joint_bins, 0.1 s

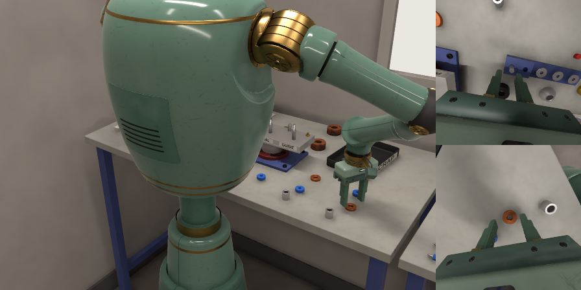R joints 42 61 -87 107 71 -71 15, 300 -314 31, 0 0 -100, -87 49 0, 48. L joints 58 54 -92 104 85 -80 78, 369 275 85, 0 0 -100, 1 100 0, 28. Torso joints 500. Base. Camera -816 -722 798, 70 55 -46, 61 -79 -3

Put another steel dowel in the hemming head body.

128 128 128 128 128 128 128 112 127 128 128 127 127 129 127 64 128 128 128 128
